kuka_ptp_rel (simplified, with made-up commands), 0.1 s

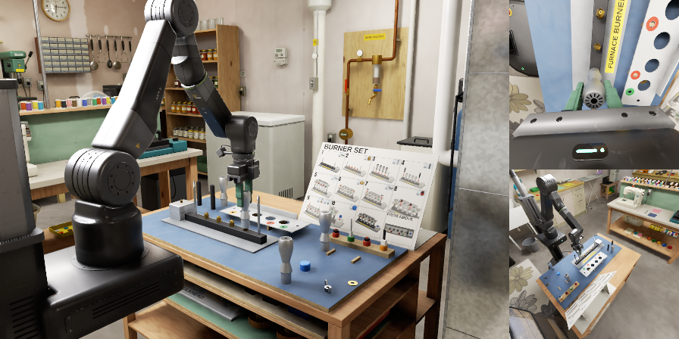R joints -12 42 96 1 42 -90, 519 29 139, 0 1 -100, 98 20 0, 35. Torso joints 479. Base. Camera -365 -853 524, 71 67 -22, 68 -73 -2

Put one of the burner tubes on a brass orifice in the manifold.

PTP_REL {A1 -0.12, A2 0.06, A3 -0.12, A4 0.00, A5 0.06, A6 0.12}
GRIP(30.4)
